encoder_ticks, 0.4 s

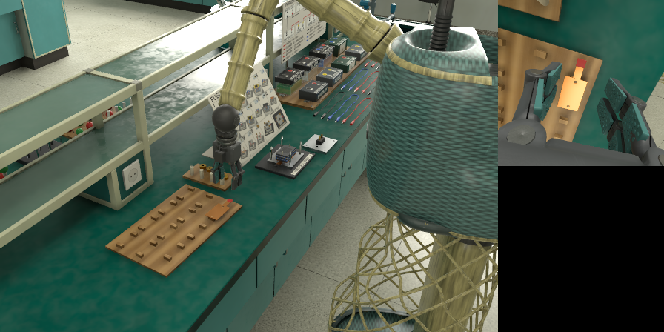R joints 123 8 33 113 115 36 3, 635 -10 949, 0 -1 -100, -94 33 -1, 60. Torso joints 760. Base. Camera 233 1411 1934, 19 -82 -53, -97 -22 0
3448,2143,2423,3329,3351,2453,2085,60,760,0,0,2048

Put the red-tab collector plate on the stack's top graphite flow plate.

3382,2082,2437,3246,3363,2448,2098,60,759,0,0,2048
